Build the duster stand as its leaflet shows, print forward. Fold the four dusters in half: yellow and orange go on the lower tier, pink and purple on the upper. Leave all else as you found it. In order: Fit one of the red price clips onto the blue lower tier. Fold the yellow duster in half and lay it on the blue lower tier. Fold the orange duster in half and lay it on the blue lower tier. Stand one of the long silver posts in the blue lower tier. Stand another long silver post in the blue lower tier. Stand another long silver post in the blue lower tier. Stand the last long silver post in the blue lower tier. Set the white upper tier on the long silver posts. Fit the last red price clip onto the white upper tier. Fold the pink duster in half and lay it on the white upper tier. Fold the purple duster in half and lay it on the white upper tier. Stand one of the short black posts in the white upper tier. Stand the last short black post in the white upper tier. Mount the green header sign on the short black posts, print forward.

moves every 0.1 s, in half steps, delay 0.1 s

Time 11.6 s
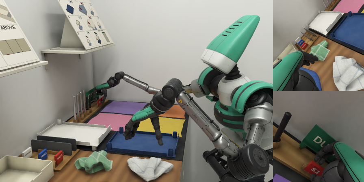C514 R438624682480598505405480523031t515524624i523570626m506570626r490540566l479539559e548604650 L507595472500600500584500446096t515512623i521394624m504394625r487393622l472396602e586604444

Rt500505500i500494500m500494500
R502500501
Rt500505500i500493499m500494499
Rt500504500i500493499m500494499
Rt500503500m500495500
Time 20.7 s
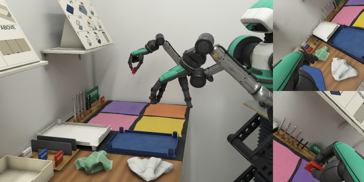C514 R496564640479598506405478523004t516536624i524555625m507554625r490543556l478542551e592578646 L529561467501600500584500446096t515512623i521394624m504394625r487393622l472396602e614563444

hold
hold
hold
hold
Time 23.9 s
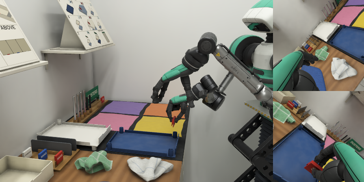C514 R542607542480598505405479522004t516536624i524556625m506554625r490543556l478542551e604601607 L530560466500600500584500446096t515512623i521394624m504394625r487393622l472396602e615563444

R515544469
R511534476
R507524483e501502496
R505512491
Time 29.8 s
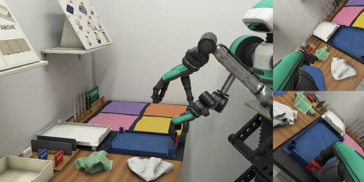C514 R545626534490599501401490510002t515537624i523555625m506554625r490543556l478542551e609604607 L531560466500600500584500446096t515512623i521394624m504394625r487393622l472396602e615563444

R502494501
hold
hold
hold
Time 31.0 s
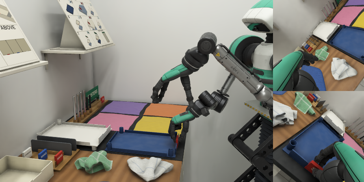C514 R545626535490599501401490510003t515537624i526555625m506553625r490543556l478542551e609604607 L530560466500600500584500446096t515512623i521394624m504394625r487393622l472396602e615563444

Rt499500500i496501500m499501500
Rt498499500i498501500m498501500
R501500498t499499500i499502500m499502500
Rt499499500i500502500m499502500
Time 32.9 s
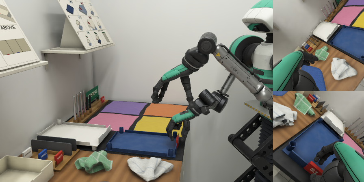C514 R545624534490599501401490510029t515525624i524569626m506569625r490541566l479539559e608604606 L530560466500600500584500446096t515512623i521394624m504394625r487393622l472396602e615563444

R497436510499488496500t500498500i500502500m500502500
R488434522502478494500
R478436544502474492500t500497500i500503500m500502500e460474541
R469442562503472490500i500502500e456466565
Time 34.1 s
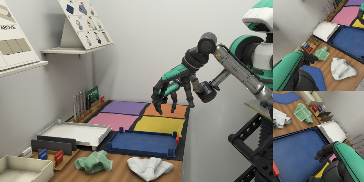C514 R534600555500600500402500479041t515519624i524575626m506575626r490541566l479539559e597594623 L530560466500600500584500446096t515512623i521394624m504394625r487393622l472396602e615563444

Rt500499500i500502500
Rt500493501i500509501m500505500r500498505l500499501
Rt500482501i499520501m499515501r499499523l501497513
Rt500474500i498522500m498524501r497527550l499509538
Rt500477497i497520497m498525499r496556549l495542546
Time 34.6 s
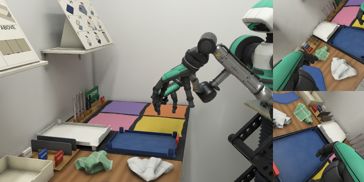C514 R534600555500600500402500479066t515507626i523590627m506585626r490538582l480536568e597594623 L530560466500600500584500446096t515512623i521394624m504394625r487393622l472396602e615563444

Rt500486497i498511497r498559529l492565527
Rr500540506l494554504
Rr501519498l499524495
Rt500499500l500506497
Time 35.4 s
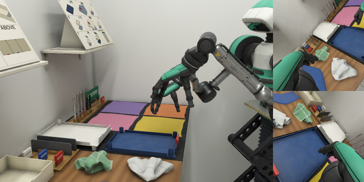C514 R533599556500600500402500479096t515488623i521602625m504606625r488607622l472603603e596594623 L530560467500600500584500446096t515512623i521394624m504394625r487393622l472396602e614563444

B529500490
B534500488
B536500487
B536500487
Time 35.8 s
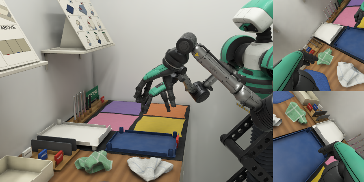C514 R521600558500600500402500482096t515488623i521602625m504606625r488607622l473601604e587594624 L514560469500600500582500443096t515512623i521394624m504394625r487393622l472396602e600563444

B534500488
B530500489
R502498501 B523500491
B515500494
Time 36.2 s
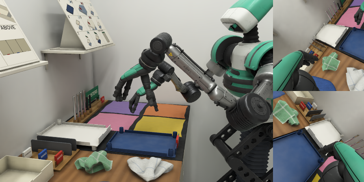C514 R507600561500600500401500486096t515488623i521602625m504606625r488607622l473601604e575594624 L497560472500600500580500440096t515512623i521394624m504394625r487393622l472396602e582563445

B507500497
hold
hold
hold
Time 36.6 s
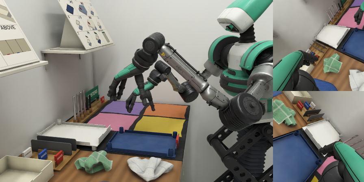C514 R505600562500600500401500486096t515488623i521602625m504606625r488607622l473601604e572594625 L494560473500600500580500440096t515512623i521394624m504394625r487393622l472396602e577563445

hold
hold
hold
hold
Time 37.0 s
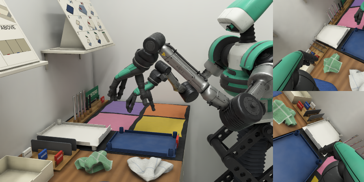C514 R505600562500600500401500486096t515488623i521602625m504606625r488607622l473601604e572594625 L494560473500600500580500440096t515512623i521394624m504394625r487393622l472396602e577563445

hold
hold
hold
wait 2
R500500506500498500500t500501500r500499500 L506502508500502500500i500501500m500501500r500501500
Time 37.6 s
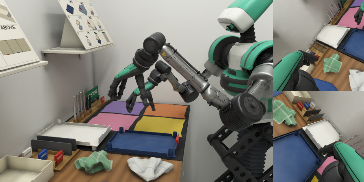C514 R505600562500600500401500486096t515488623i521602625m504606625r488607622l473601604e572594625 L494560473500600500580500440096t515512623i521394624m504394625r487393622l472396602e577563445

R500500515500496500500t500502500i500502499m500498500r500498500l499502499 L511504520500506500500t500498501i500502501m500502500r500502500l500501501
R500500523500494500500 L516506531500510500500t500492502i500504501m500503500r500502500
R501500529500492500500t500502501i500501500m500497500r500497500l499501500 L522508541500512500500t500498501i500503501r500502500
R498500537500488500500 L530512551500514500500t500495501i500504501m500502500r500503500l500502501
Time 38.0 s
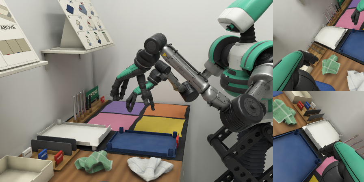C514 R505600565500600500401500484096t515490623i521601626m504605625r488605622l472601604e573594627 L496561477500600500577500437096t515510624i521397625m504396625r488395622l472397603e577564445

R499500543500486500500t500504501i500501499m500497500l500498501 L534514561500518500500t500499500i500503500m500503500l500501500
R499500551500484500500t500507502m500499501r500497500 L539518572500522500500t500497501i500502500m500501500r500504500l500503502
R500502556500482500500t500516503i500495502m500496501r500495500l501497502 L545520580500526500500t500485503i500507502m500504501r500506500l500505503
R499502558500480500500t500503500i500496500m500495500r500496500l500499500 L546524585501526498500t500498500i500503500m500505500r500504500l500500501
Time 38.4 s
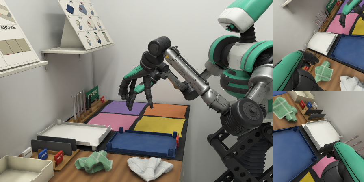C514 R504600573500600500403500475093t515493625i521601625m504602625r488602622l472600604e577594635 L503564489500600500569500428091t515506625i521401626m504398625r488398622l472398604e578568446

R500504556500480500500t500509501i500493502m500497500r500495500l500497502 L546524585501526498500r500505500l500501501
R500504556500482500500t500493498i500501499r500499500 L546526585502526499500t500505498m500504500r500504500l500504502
R500504554501482498500t500498499i500498500m500495500r500496500l500497501 L544526582502526501500t500498499i500502499m500505500r500505500l500504502
R501504552501482498500i500499499m500496500r500496500 L544528584500526500500t500498500i500503500m500505500r500505500
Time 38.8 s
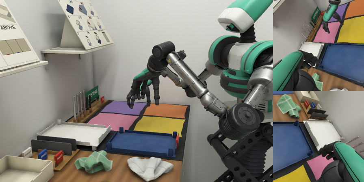C514 R504601585499600500408499461080t515502626i521596627m504598626r488597622l472596606e582592644 L512569507500600500554500416083t515502625i521405626m504404625r488405622l472402606e578573450

R501504550500480500500t500502499i500497499m500496499 L544528584500526500500t500495500i500504500m500505500r500505500l500504502
R502506548500480500500t500503500i500497500m500495500r500496500l500498501 L544528584502526501500i500505500m500505500r500505500l500504502
R502506548500482500500t500503500i500496500r500496500l500496502 L542528582502524501500t500495500m500505500r500505500l500504502
R503506544500482500500t500504500i500495500m500495500r500496500 L542530582500524500500i500504500m500505500r500505500l500504501
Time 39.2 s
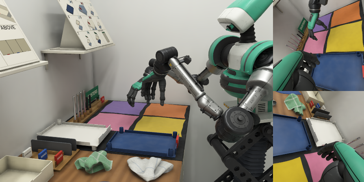C514 R504602595500600500414500449077t515501625i521593625m504593625r488592622l472594607e587589651 L521575524500600500538500407073t515497625i521409626m504410625r488411622l472407608e576578456

R505506543500482500500m500495500r500496500l500494501 L542532582500526500500t500495500i500505500m500505500r500505500l500505501
R505508543501480498500t500503500i500496500m500495500r500495500 L540532583501526498500t500492500m500505500r500504500l500505500
R504508540501480498500t500504500i500495500m500495500r500495500l500496500 L540532583501524498500t500491500i500504500m500505500r500504500l500505500
R504508538500480500500i500495500m499496500r500496500l500498500 L540532581502520501500t500498500i500505500m500504500l500504500
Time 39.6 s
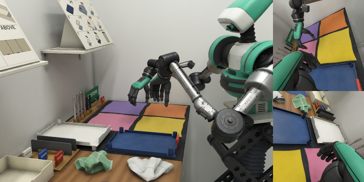C514 R505603605500600500422500438068t515505625i521588625m505586625r488587622l472586609e591586657 L529582541500600500520500402061t515492625i521415625m504416625r488417622l472414609e573582464

R507506537500482500500t500504500i500495500m499495500r500495500l500496500 L541534579502516501500t500498500i500505500m500504500r500503500l500504500
R507506535500482500500t500504500i500495500l500497500 L540536581502514501500t500498500i500502500m500501500
R508508531500480500500t500504500i500495500m500496500r500496500l500497500 L539536581500512500500t500486498i500505499m500504499r500502500l500502500
R508512531500480500500t500504500 L539538581500512500500t500500499i500502500m500502500l500501500
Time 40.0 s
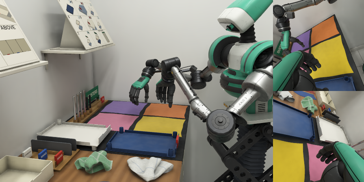C514 R506604612500600500431500428057t515509625i521582625m504580625r488581622l472582609e594584660 L537589558500600500508500400051t515487625i521420625m504421626r488421622l473419609e571585473

R506514531500480500500t500504500i500497500m500498500r500498500l500498500 L539538581502510501500t500499500m500501500r500502500l500502500
R506518531501480498500t500504500 L539540581502510501500t500495500i500504500m500502500
R507520529501478498500t500505500i500497500m500498500r500498500l500497500 L537542578500512500500t500499500i500502500r500502500l500502500
R509522527500478500500l500498500 L537544578500512500500t500494499i500504499m500503499r500502500
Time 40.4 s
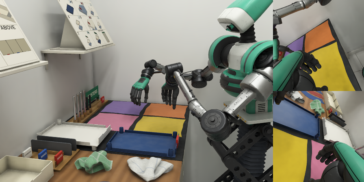C514 R507608619500600500442500418049t515514625i521578625m504578625r488578622l472580609e595583662 L545597575500600500500500400043t515482624i521423625m504423625r488423622l473421609e570588483

R509524527500480500500t500513498i500492499m500495499r500497500l500497500 L537544578502512501500t500490498i500506499m500504499r500503500l500502500
R508528525500480500500t500502500i501498500m500498500 L537544580502510501500t500499500i500501500m499500500
R508528523500480500500t500506499i500497500m500498500r500497500l500498500 L535546578502510501500t500495499i500503500m500501500r500502500l500502500
R509530521500478500500t500498500i500501500 L535546578502512501500t500504501i500498501m500499501l500502500
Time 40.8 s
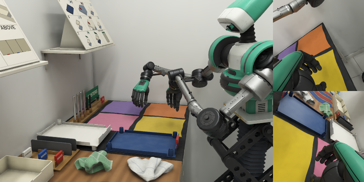C514 R509613624500600500455500411035t515523624i521572625m504574625r488576622l472577609e596582662 L552607592500600500491500400030t515473623i521429625m504427624r488426622l473423609e571591495

R509530521500480500500i500499500m500498500r500498500l500498500 L535546578502512501500t500504501i500500501m500502501r500502500l500502500e495490550
R508528517500482500500t500502500i500498500m500499500 L531544570502510501500t500501500m500500501e479474540
R509526515500484500500t500500501i500499500m500498500r499498500l500498500 L525540561500508500500t500494499i500504499m500502499l500501500e473466532
R508522510501486498500t500504500i500498500 L520534549500506500500t500501501i500501500m500502500l500501500e478468529
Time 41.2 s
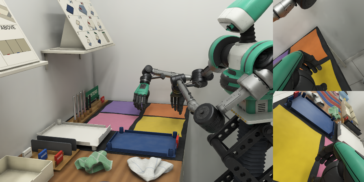C514 R511619629499600500468499405035t515522624i521571625m504573625r488573622l472575609e596583662 L559617608500600500483500401034t515477624i521428626m504427626r488428622l473425609e570589505

R506518508500488500500t500510498i500495499m500496499r500499500 L516526540502506501500t500503501m500501500l500501500e485474527
R504512507500492500500t500499500i500501500m500499500 L513518530502504501500m500501500e490480520
R503510505500494500500i500502500 L509514521e494486515
R501504502 L506506510
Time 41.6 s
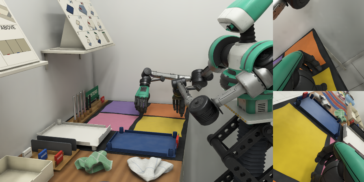C514 R512623631500600499477499403025t515529623i521568625m504570625r488572622l472574609e596583662 L563623617500600500478500402033t515477624i521429626m504429625r488428622l473426609e566583511

L501502502
hold
hold
R501502498 L500502500e494496498
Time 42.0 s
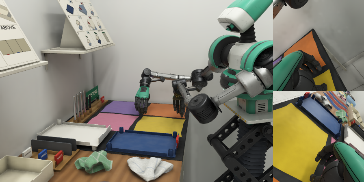C514 R512624631500600499478499402033t515523624i521571625m504570625r488572622l472574609e596583662 L563624618500600500479500402034t515478624i521429626m504429625r488428622l473426609e566582512

R501506498 L499506498e491492495
R501510498 L495512495e491490495
R499512498 L495514495e493492494
R501518498 L497518495e497498495
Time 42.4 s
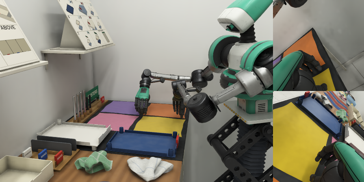C514 R512625631500600499478499402033t515523624i521571625m504570625r488572622l472574609e596583662 L563625618500600500479500402034t515478624i521429626m504429625r488428622l473426609e564581512

R501522498 L497522497
R501522498 L497524497
R501522498 L499524498
R500520500 L501520498
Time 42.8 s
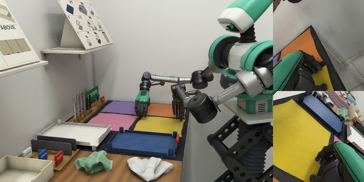C514 R512630630500600500478499403033t515523624i521571625m504570625r488572622l472574609e596585661 L562630617500600500479500402034t515478624i521429626m504429625r488428622l473426609e565581511

R500516500 L500516500
R500512500 L500514500
R500510500 L500518500t500499500
hold
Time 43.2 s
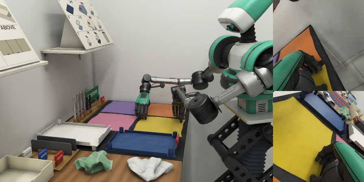C514 R512633630500600500478500403033t515522624i521571625m504570625r488572622l472574609e596585660 L562631617500600500478500402034t515479624i521430625m504429625r488428622l473426609e565582511

L499518498t500498500i501499500
Lt500497500
Rt500501500m500501500 Li501498500
Lm500500501
R499506502 L501512498t499496500
Rt500503500i500498500m500498500r500497500l500497500 L499508498t500496500i500501500m500502500r500503500l500503500
Rt500508499i500497500m500499500r500495500l500495500 Lt501491499i500503500r500506500l500506500
Rt502523494i500489498m500495499 Lt502475493i499512497m500507498r500506500l500506500
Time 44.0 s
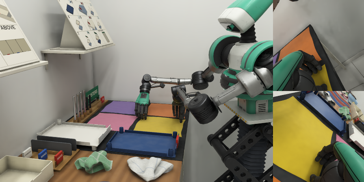C514 R512633630500600500478500403033t515523624i521571625m504570625r488571622l472573609e596586660 L562631617500600500479500402034t515478625i521429625m504429625r488429622l473427609e565582511

Rt504537485i499482494m501490497r500496500l500496500 Lt504462485i499519494m500511496
Rt503532487i499484495m501490497r500497500l500497500 L499506498t503471488m500511497r500503500l500503500
Rt498482506i500509503m500502502r500502500l500502500 Lt498519506i501491503m500498502r500497500l500497500
Rt498475509 Li501489504m500493504l500496500
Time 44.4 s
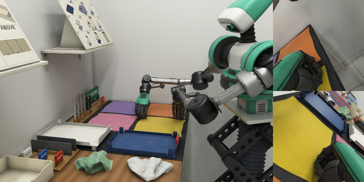C514 R512633630500600500478500402000t517550616i520558622m505563623r488566622l472568609e596586660 L562632617500600500478500402000t517450616i520442622m504437622r488435622l473433609e565582511

R500502500i501511503m499509503 Li501488504m500491504
Rt499490502i501510502 Lt500510502i500488503m500492503
Rt499492501i501508501m500506502r500501500 Lt500508501i500490502m500493502
Rt499491501i501507501m500505502 Lt500508501i500489502m500493502
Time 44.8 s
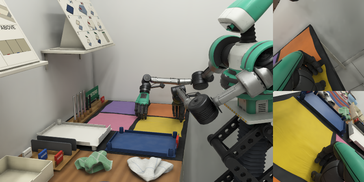C514 R512633630499600500478499403022t516530624i521567625m504568625r488569622l472571609e596586660 L562631617500600500479500402020t515470624i521436625m504434625r488431622l473429609e565582511

R499502502t499491501m500505502 L499500502t500508501i500489501m500493502
Rt499492501
Li500492501
Ri500501500 L499502502t500498500
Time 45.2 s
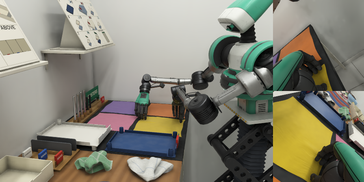C514 R512633630500600499478499403031t515524624i522572626m504569626r488569622l472571609e596586660 L562631617500600500478500402034t515478625i521427626m504430626r488431622l473429609e565582511

Ri500500501 Lt500497500i500499500
Ri500499500 L499504502i501500500m500497501
R500506500t500498501i500499500 L499506502i501501500
R500508500i500498500m500503501 L499508502i500502500m500498501
Rt501500500 Li500503500
